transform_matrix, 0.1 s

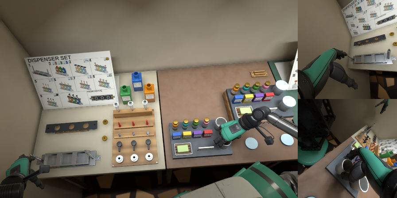R 245 -362 78, 2 -1 -100, 26 97 0, 45, tips 15 17 124, 24 76 125, 7 78 125, -10 43 56, -22 41 51. L 533 357 241, 1 0 -100, -100 0 -1, 96, tips 15 12 123, 21 -106 124, 4 -106 125, -13 -107 122, -28 -104 102. Base. Camera 133 65 1056, 44 -24 -87, -55 -83 -6
right matrix: -0.965 0.261 0.024 0.245 0.261 0.965 -0.005 -0.362 -0.024 0.001 -1.000 0.078; gripper: 0.045; thumb: 0.015 0.017 0.124; index: 0.024 0.076 0.125; middle: 0.007 0.078 0.125; ring: -0.010 0.043 0.056; little: -0.022 0.041 0.051
left matrix: -0.001 -1.000 0.008 0.533 -1.000 0.001 -0.003 0.357 0.003 -0.009 -1.000 0.241; gripper: 0.096; thumb: 0.015 0.012 0.123; index: 0.021 -0.106 0.124; middle: 0.004 -0.106 0.125; ring: -0.013 -0.107 0.122; little: -0.028 -0.104 0.102
base: 0.000 0.000 0.000

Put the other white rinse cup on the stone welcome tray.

right matrix: -0.965 0.261 0.023 0.245 0.261 0.965 -0.004 -0.362 -0.023 0.002 -1.000 0.076; gripper: 0.047; thumb: 0.015 0.016 0.124; index: 0.024 0.078 0.125; middle: 0.007 0.080 0.125; ring: -0.010 0.042 0.056; little: -0.021 0.041 0.051
left matrix: -0.001 -1.000 0.008 0.533 -1.000 0.001 -0.003 0.357 0.003 -0.008 -1.000 0.241
